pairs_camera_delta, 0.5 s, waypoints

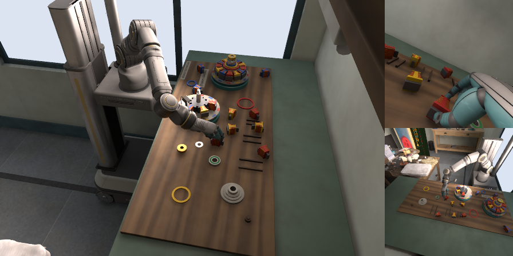R 82 35 999, 39 54 75, 83 15 -54, 16, tips 13 19 104, 13 59 105, 6 37 59. Base. Camera 765, 0 -72 -69

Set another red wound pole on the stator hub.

position x=-8 y=-48 z=-29 rotation rx=+0.5 ry=-0.2 rz=+0.1 grip=-15 thumb thumb_x=+1 thumb_y=+15 thumb_z=-4 index index_x=+2 index_y=-18 index_z=-6 middle middle_x=+0 middle_y=+0 middle_z=-3 | base forward=+0 left=+0 turn_left=+0.0
